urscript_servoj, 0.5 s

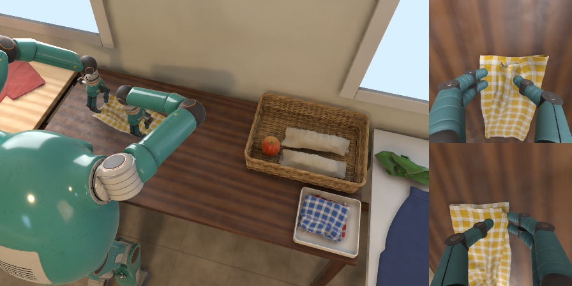R joints 87 40 -84 101 72 -81 -88, 449 -83 820, 11 -11 -99, -98 18 -12, 22, tips 0 -20 145, 12 19 146, -12 19 147. L joints 106 42 -118 81 -69 52 39, 529 153 815, 0 0 -100, 98 -20 0, 44, tips 0 31 146, 12 -30 147, -12 -30 147. Torso joints 469. Base. Camera -381 -610 2050, 56 15 -81, 28 -96 2
servoj([1.5132, 0.6995, -1.4715, 1.7577, 1.2646, -1.4133, -1.5350]) # right
rq_move(210) # right
set_thumb([0.000, -0.020, 0.145]) # right
set_index([0.012, 0.019, 0.146]) # right
set_middle([-0.012, 0.019, 0.147]) # right
servoj([1.8540, 0.7289, -2.0520, 1.4053, -1.2101, 0.9128, 0.6794]) # left
rq_move(166) # left
set_thumb([0.000, 0.031, 0.146]) # left
set_index([0.012, -0.030, 0.147]) # left
set_middle([-0.012, -0.030, 0.147]) # left
set_torso([0.469])
set_base([0.000, 0.000, 0.0000])

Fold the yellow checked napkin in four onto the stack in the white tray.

servoj([1.5514, 0.7238, -1.4398, 1.7870, 1.3119, -1.4536, -1.5369]) # right
rq_move(209) # right
set_thumb([0.000, -0.021, 0.146]) # right
set_middle([-0.012, 0.019, 0.146]) # right
servoj([1.9056, 0.7598, -2.0448, 1.4374, -1.1846, 0.9510, 0.6746]) # left
rq_move(165) # left
